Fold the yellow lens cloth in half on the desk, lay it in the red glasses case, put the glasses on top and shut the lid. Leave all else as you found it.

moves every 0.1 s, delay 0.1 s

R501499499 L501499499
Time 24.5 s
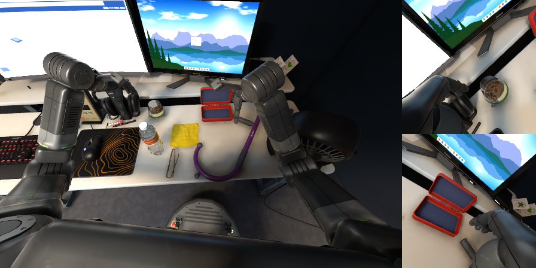C556 R537599343500600500508500600096t515488623i521606624m504606625r487607622l472604602e580605285 L429597352500600500492500400096t515512623i521394624m504394625r487393622l472396602e396598276

B501503495
B504509482
B508518464
B512526449
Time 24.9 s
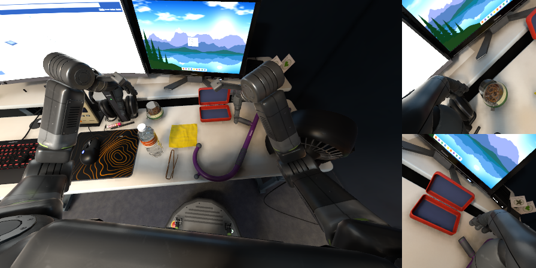C556 R537598343500600500508500600096t515488623i521606624m504606625r487607622l472604602e579605286 L429597352500600500492500400096t515512623i521394624m504394625r487393622l472396602e395598277

L498500501 B515532438
B516533435
B515532436
B513529443
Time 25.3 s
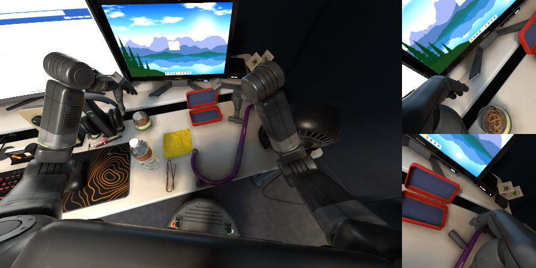C557 R537599343500600500508500600096t515488623i521606624m504606625r487607622l472604602e580605285 L429598352500600500492500400096t515512623i521394624m504394625r487393622l472396602e396598276

B510523455
B507514472
B503505489
hold
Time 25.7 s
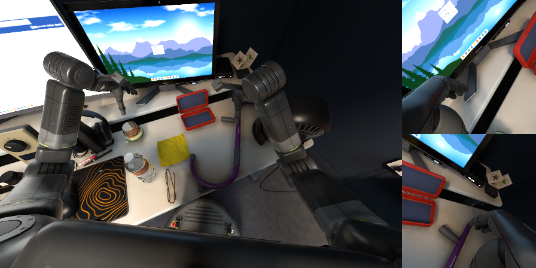C557 R538599343500600500508500600096t515488623i521606624m504606625r487607622l472604602e581605284 L430598352500600500492500400096t515512623i521394624m504394625r487393622l472396602e397598275

hold
hold
hold
hold
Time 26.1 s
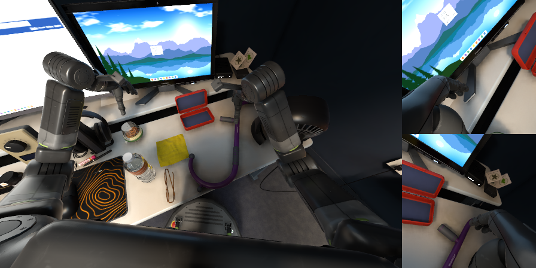C556 R537599343500600500508500600096t515488623i521606624m504606625r487607622l472604602e580605285 L429597352500600500492500400096t515512623i521394624m504394625r487393622l472396602e396598276

hold
hold
hold
Lm500502500
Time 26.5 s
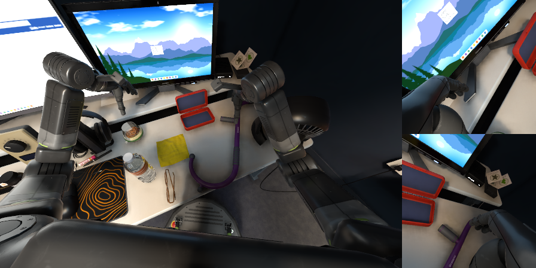C556 R537599343500600500508500600096t515488623i521606624m504606625r487607622l472604602e580605285 L429597352500600500492500400096t515512623i521394624m504394625r487393622l472396602e396598276

Li498500500m500519499r500511501l500502501
Li496500500m500544485r500542494l502524507
Li495500500m502555462r502564467l506554496
Lm502542456r503552448l507561468
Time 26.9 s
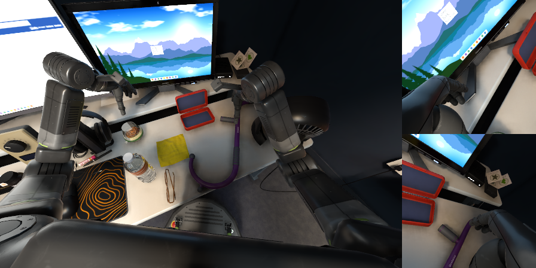C556 R537599343500600500508500600096t515488623i521606624m504606625r487607622l472604602e580605285 L429597352500600500492500400081t515512623i517394624m504438610r488436614l474422609e396598276

Li498500500m502518468r502524456l504538454
Ll502512463
Lm500501494r500500495l500500483
Lm500500496r500499495l501500494
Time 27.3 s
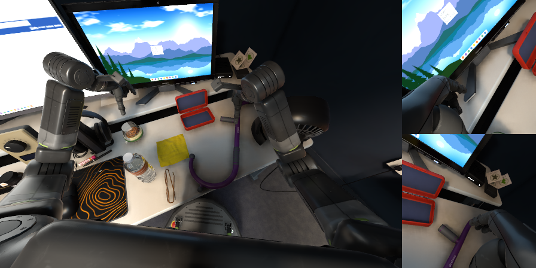C556 R537599343500600500508500600096t515488623i521606624m504606625r487607622l472604602e580605285 L429597352500600500492500400072t515512623i516395624m506456577r490460570l478461561e396598276

Rm500498500 Lr500499496
Ri498500500m500481499r500489501l500498501 Lm500500498
Ri496500500m500456485r500458494l502476507 Lr500500499
Ri495500500m502444462r502436467l506446496
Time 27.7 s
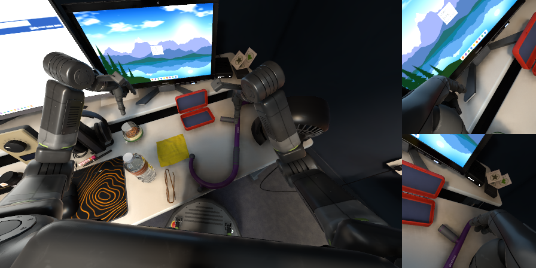C556 R537599343500600500508500600086t515488623i518605624m504573618r487578620l473590608e580605285 L429597352500600500492500400072t515512623i516395624m506456574r490460567l479461559e396598276

Rm502458456r503449447l507439468
Ri498500500m502482468r502476456l504462454
Rl502488463
Rm500499494l500500483
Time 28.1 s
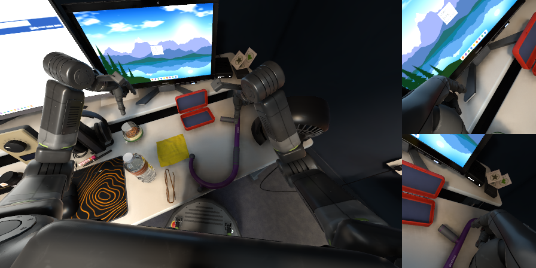C556 R537599343500600500508500600072t515488623i516605624m506544579r490540571l478539565e580605285 L429597352500600500492500400072t515512623i516395624m506456574r490460567l479461559e396598276

Ri500499500m500500496r500501495l501500494
R499500499t500506501i500494501 L502500497500504500500t500494501i500505501
R496501498500499500500t500511501i500489501m500500498e503498501 L505502493500510500500t500489501i500511501
R494502497t500512501i499485501r500500499e505497501 L508504489500515500500t500489501i500511501
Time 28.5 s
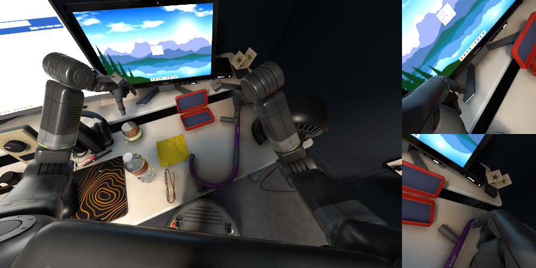C557 R536599343500600500508500600063t515493624i516599625m506544575r490540566l479539560e580605285 L430598351500600500485500401063t515507624i516400625m506456574r490460567l479461559e395598275

R495502497500498500500t500513500i500486500e506496501 L510504488500518500500t500487500i500512500
R494503497t500513500i500487500e503498501 L510504488500519500500t500487500i500513500
R494503498500498500500t500513500i500488500 L510505488500519500500t500487500i500513500
R491504497500498500500t500513500i500494500e500500500 L509504489500519500500t500487500i500513500
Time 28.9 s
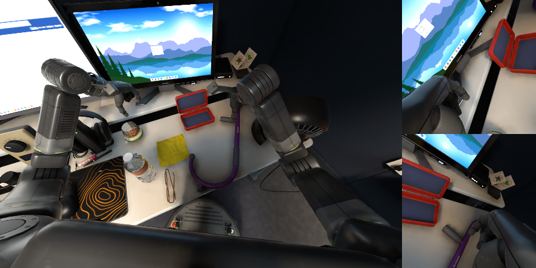C556 R533601342501600499505501600035t515511624i515580625m506544574r490540566l479539559e581604286 L434601346500600500457500410037t515489624i516418625m506456574r490460566l479461559e393599271

R488505496500497501500t500505500i500495500e503497501 L509504489500519500500i500508500m500500499r500500499l500500499
R486507495500497501500t500503500i500497500e503497501 L509504489500519500500t500501500i500501500m501500500l500499500
R486507495500496500500t500502500 L509504489500519500500t500498500i500501500m500500501l500500501
R486507495500496500500t500499500i500499500 L508504489500519500500t500495499i500507499m500501500l500500501
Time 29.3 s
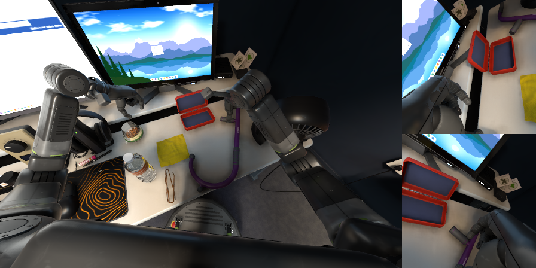C556 R528603341500600499501501600029t515516624i515576625m506543574r490540566l479539559e582603286 L437603343500600500437500422031t515485624i516423625m506456574r490460566l479461559e393599270

R485507495500496500500t500506499i500493499m500500499r500500499l500500499e496502501 L508504489500519500500t501482497i501519497m500500497r500500497l500500498
R485507496500497500500t500502500i500499500m501500500r500500499l500501500e501497503 L509504489500519500500t500499500i499500500m500500499r500500501l501500500
R484507495500496500500t500506500i500495500e501496503 L509503490500519500500m500500501r500500501
R484508495500496501500t500499501i500503501m500500501r500500501l500500501e497500501 L509503490500519500500m500500502l500500501
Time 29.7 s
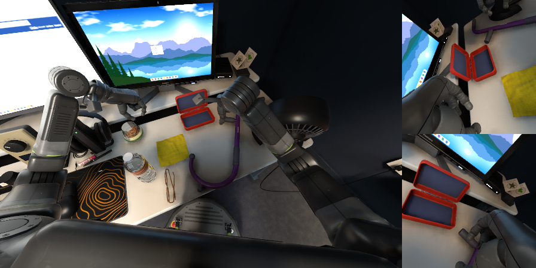C556 R521607339501600499496501600024t515519624i515573625m507543574r490540566l479540559e581603287 L440605339499600500418500442021t515478624i515429625m506457573r490460566l479461559e393599269

R483509495500496501500t500499500e496501501 L508503490500519500500
R484508495500496500500e499496504 L508504489500519500500
R484507495501496500500e499495504 L508504489500519500500
R484508494500496500500e499496504 L509504490500519500500
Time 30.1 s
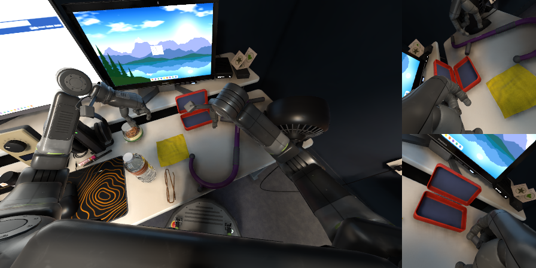C556 R514611337501600499490501600026t515519624i515575626m506543574r490540567l478539560e580602288 L443607335499600500406500467026t515482624i515425625m506457574r490460566l478461559e393599271

R483508494500496501500r500500499e499494505 L509503490500519500500e501497506
R483507495500496501500e500491507 L509503490500519500500e497492505
R484508495500496500500e500489508 L508504489499519501500e496491505
R484508495500496500500e498492506 L508504489500519500500e498492506
